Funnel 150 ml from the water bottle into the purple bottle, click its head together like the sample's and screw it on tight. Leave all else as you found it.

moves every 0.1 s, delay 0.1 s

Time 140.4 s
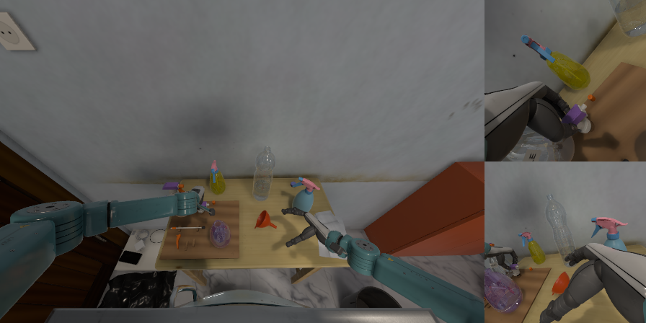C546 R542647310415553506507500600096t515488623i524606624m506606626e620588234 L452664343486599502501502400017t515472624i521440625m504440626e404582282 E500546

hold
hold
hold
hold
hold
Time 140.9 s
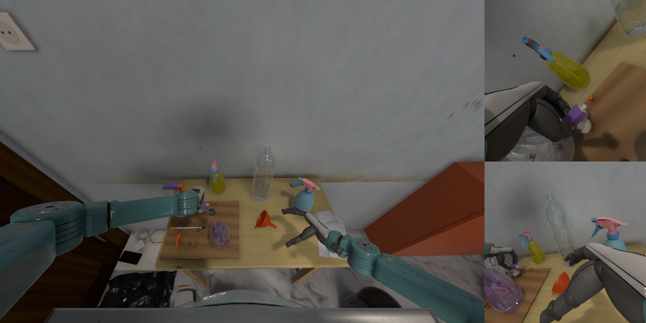C546 R542647310415553506507500600096t515488623i524606624m506606626e620588234 L452664343486599502501502400017t515472624i522440625m504440626e404582282 E500546

hold
hold
Lt500479494
hold
hold
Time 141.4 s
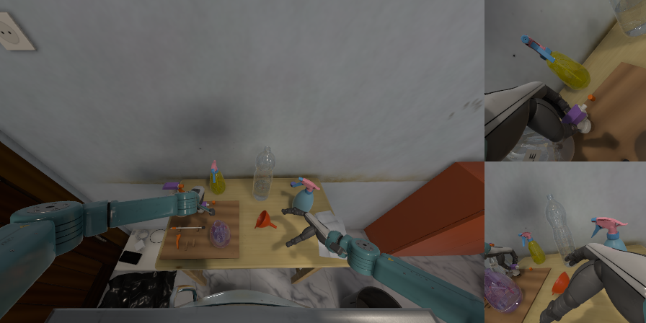C546 R542647310415553506507500600096t515488623i524606624m506606626e620588234 L452664343486599502501502400017t515472624i522440625m504440626e404582282 E500546

hold
hold
hold
hold
hold
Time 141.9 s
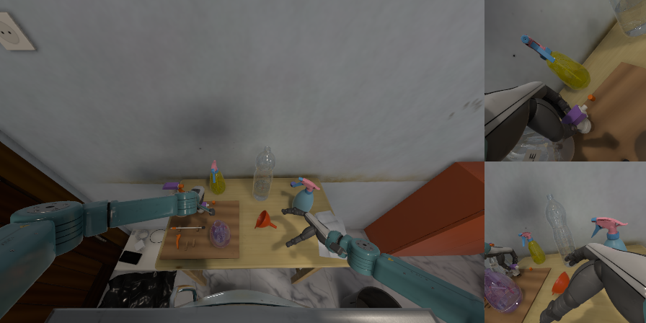C546 R542647310415553506507500600096t515488623i524606624m506606626e620588234 L452664343486599502501502400017t514472625i522440625m504440626e404582282 E500546

hold
hold
hold
hold
hold
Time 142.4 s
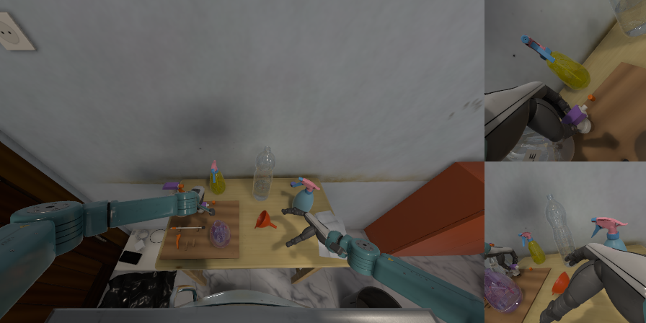C546 R542647310415553506507500600096t515488623i524606624m506606626e620588234 L452664343486599502501502400017t514472625i522440625m504440626e404582282 E500546

hold
hold
hold
hold
hold
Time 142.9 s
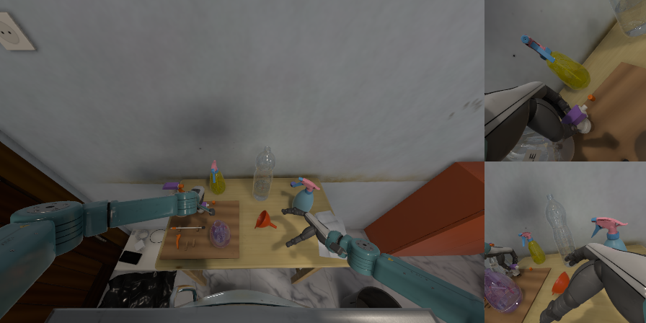C546 R542647310415553506507500600096t515488623i524606624m506606626e620588234 L452664343486599502501502400017t514472625i522440625m504440626e404582282 E500546

hold
hold
hold
hold
hold
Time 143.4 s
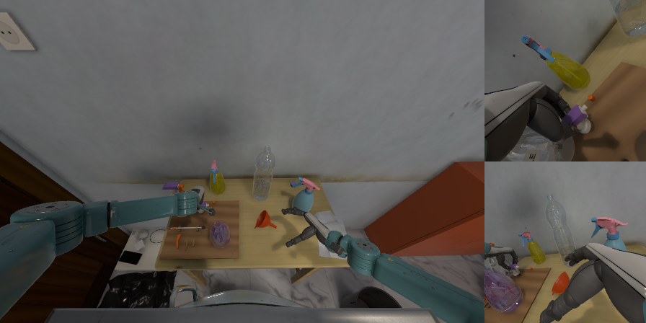C546 R542647310415553506507500600096t515488623i524606624m506606626e620588234 L452664343486599502501502400017t514472625i522440625m504440626e404582282 E500546

hold
hold
hold
hold
R499499503501497496500t500505501i500496501m500499499 L500486500
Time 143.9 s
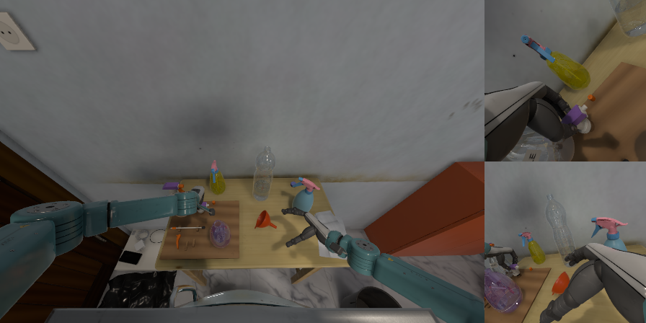C546 R542647310415553506507500600096t515488623i524606624m506606626e620588234 L452664343486599502501502400017t514472625i522440625m504440626e404582282 E500546

R498498505503495491500t500511501i500490501m500493499 L500475498
R498497509504492486500t500516501i500485501m500488500 L502476485503499499500e487491497
R499498510504490483500t499513500i500488500m500487500 L504486471505498499500
R500497511505489480500t499512500i500489500m500487500e509468548 L503494462
R500498510505488479500t500513500i500488500m500488500e504470543 L501498460
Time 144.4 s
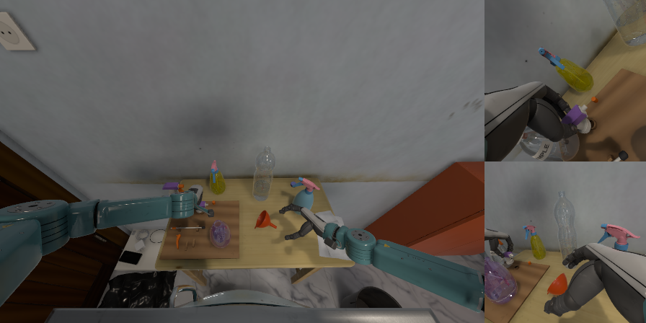C546 R541647313426567500496495600075t515503624i524591625m506595625e624580248 L453656337486599505502506400017t514472625i522440625m504440626e399580280 E500546

R498498510505487478500t500507500i500489500m500488500e498472542 L499499461499500501500
R498498512505487476500t500505500i500495500m500495500 L497498466496501501500
R497498512506486475500t500503500i500497500m500495500 L496498475495502501500
R497498513506485474500m500499500 L497499488
R497498512506485475500t500499500i500499500m500499500
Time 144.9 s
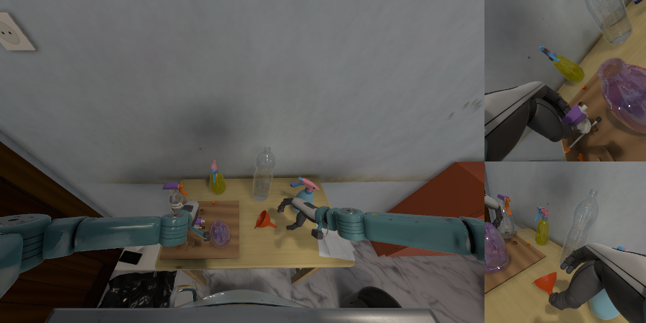C546 R541647319459591495471492595051t515514624i524579625m506581625e622566270 L452654319485599503501503400017t514472625i522440625m504440626e393581274 E500546

R497498511505487477500t500503500i500498500m500498500
R498499509504489481500t501510499i500495499m500495499
R498499507503492486500t500501500i500499500m500499500
R499500504502495491500i500502500
R499500502
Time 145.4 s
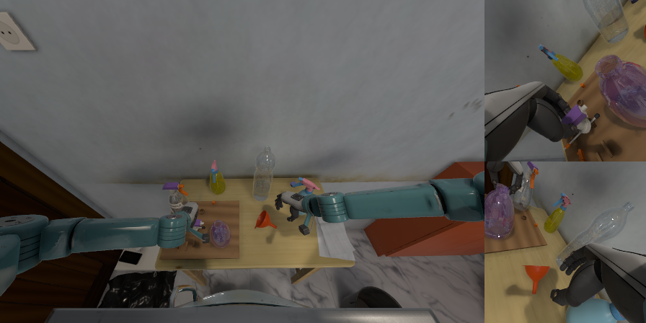C546 R542646324496600499449499586040t516521624i524575625m506577625e613557285 L452654318485599502501502400017t514472625i522440625m504440626e393580274 E500546

R500500500501499499500
hold
R500500500500500500500t500499500
hold
hold
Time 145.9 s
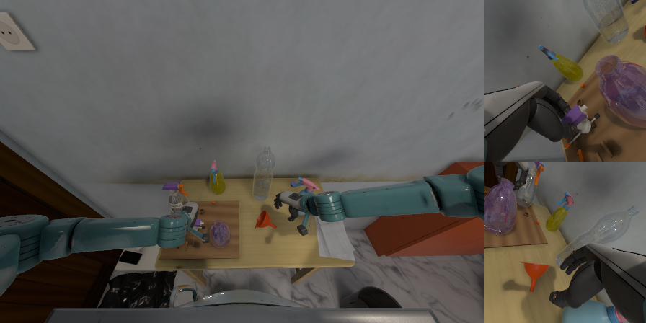C546 R542646325500600500447500585047t515516624i524578625m506578625e612556286 L452654318485599502501502400017t514472625i522440625m504440626e393580274 E500546

hold
B500503507
B501508521
L499500500 B503514537
B504519551
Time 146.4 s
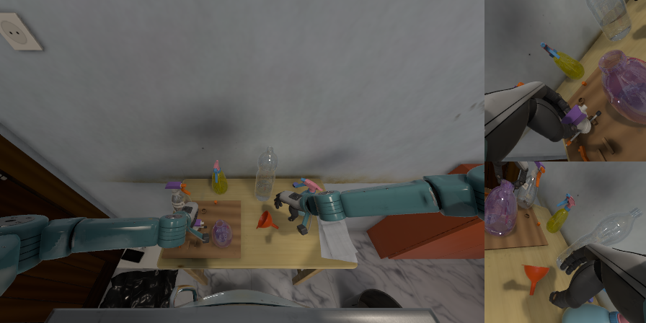C546 R540646326500600500446500584048t515516624i524578625m506578625e610556288 L450654317485599502502502400017t514472625i522440625m504440626e391581273 E500546

B504523561
B504525567
B505525569
L500500499 B505524566
R500500500 B504522559
